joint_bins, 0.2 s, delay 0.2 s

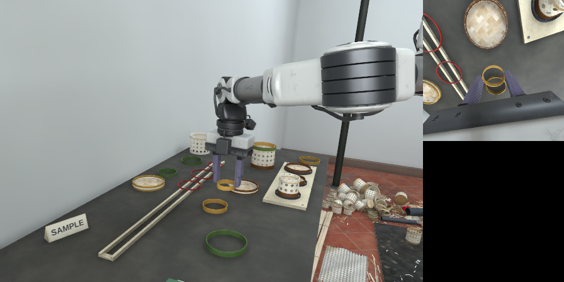R joints -66 89 100 115 95 81 45, 674 62 59, 0 0 -100, -100 9 0, 48. Torso joints 613. Base. Camera 438 802 357, 35 -90 -25, -93 -37 5

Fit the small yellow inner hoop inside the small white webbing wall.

126 131 125 152 127 130 106 88 128 128 128 128
